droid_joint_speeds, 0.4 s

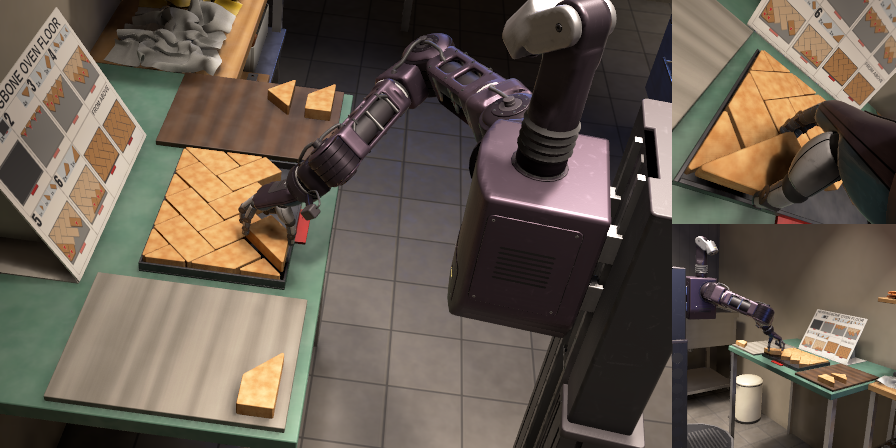R joints 65 64 -94 130 27 -72 86, 429 -204 857, 0 -1 -100, 99 -12 0, 68, tips 13 1 105, 20 80 106, 5 84 105, -9 36 47, -18 35 43. Torso joints 662. Base. Camera 158 907 1876, 11 -75 -65, -97 -21 8

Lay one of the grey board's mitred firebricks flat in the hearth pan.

[-0.03, -0.03, 0.00, -0.05, -0.03, 0.02, 0.00, 0.34, 0.000, 0.000, 0.000, 0.000, 0.000, 0.000, 0.000, 0.000, 0.000, 0.000, 0.000, 0.000, 0.000, 0.000, 0.000, 0.000, 0.000, 0.000, 0.000]
